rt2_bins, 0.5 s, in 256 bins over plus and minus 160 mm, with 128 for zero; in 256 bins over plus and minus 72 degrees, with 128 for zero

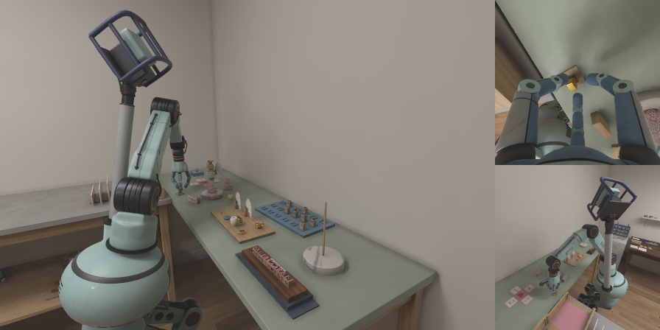R 217 486 43, 0 -1 -100, 69 -73 1, 33, tips 0 -25 147, 21 12 146, -21 13 146. Base. Camera -83 -887 458, 46 86 -22, 88 -47 -2

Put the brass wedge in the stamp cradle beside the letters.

0 128 128 120 128 128 128 221 128 135 127 123 126 127 133 125 127 128 128 128
